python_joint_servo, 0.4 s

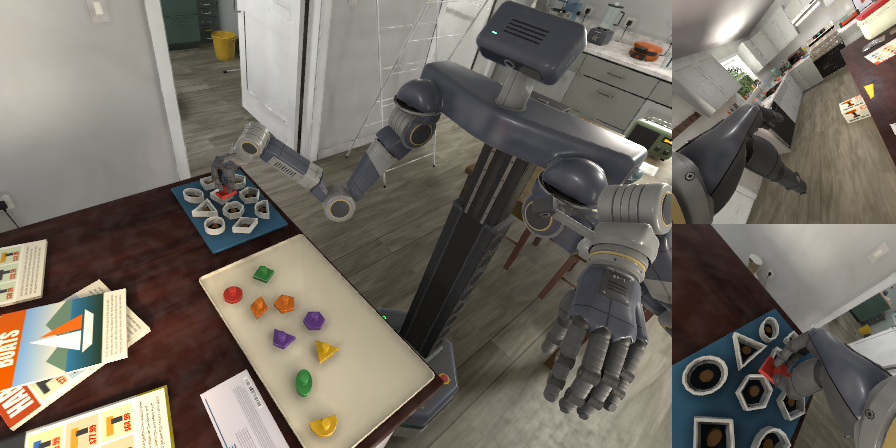R joints 19 42 18 83 -33 -91 28, 491 -526 92, 0 1 -100, 28 -96 -1, 8, tips 16 33 124, 24 56 125, 6 55 125, -10 42 56, -22 41 51. L joints 75 93 -45 109 59 -90 43, 489 381 409, 40 15 -91, -85 -31 -42, 96, tips 15 12 123, 21 -106 124, 4 -106 125, -13 -107 122, -28 -104 102. Torso joints 656. Base. Camera 880 356 821, -53 -52 -67, -77 63 12
right.servo_j([0.327, 0.740, 0.312, 1.441, -0.584, -1.593, 0.489])
right.gripper.move(0.008)
right.move_thumb(0.016, 0.033, 0.124)
right.move_index(0.024, 0.056, 0.125)
right.move_middle(0.006, 0.055, 0.125)
right.move_ring(-0.010, 0.042, 0.056)
right.move_little(-0.022, 0.041, 0.051)
left.servo_j([1.303, 1.630, -0.785, 1.895, 1.037, -1.574, 0.745])
left.gripper.move(0.096)
left.move_thumb(0.015, 0.012, 0.123)
left.move_index(0.021, -0.106, 0.124)
left.move_middle(0.004, -0.106, 0.125)
left.move_ring(-0.013, -0.107, 0.122)
left.move_little(-0.028, -0.104, 0.102)
torso.move(0.656)
base.move(0.000, 0.000, 0.000)

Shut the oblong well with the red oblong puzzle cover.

right.servo_j([0.517, 0.909, 0.349, 1.109, -0.647, -1.426, 0.564])
right.gripper.move(0.000)
right.move_thumb(0.017, 0.051, 0.117)
right.move_index(0.022, 0.046, 0.121)
right.move_middle(0.005, 0.045, 0.120)
right.move_ring(-0.010, 0.042, 0.057)
right.move_little(-0.021, 0.041, 0.052)
